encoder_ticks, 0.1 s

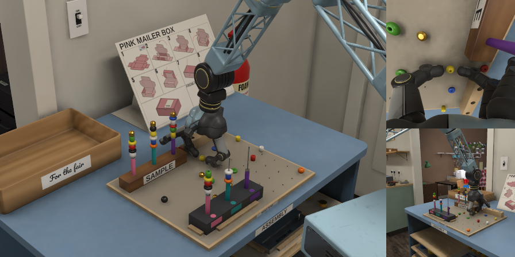R joints -2 54 5 94 -5 26 -14, 799 86 18, 12 5 -99, 91 39 13, 27, tips 0 -26 158, 30 125 157, 0 25 160, -30 125 157. Torso joints 617. Camera -453 796 919, 77 -42 -49, -47 -88 1
2025,2658,2109,3119,1992,2339,1889,27,0,-26,158,30,125,157,0,25,160,-30,125,157,617

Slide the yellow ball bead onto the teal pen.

2025,2659,2109,3119,1992,2337,1889,21,0,-22,158,30,125,157,0,20,160,-30,125,157,617
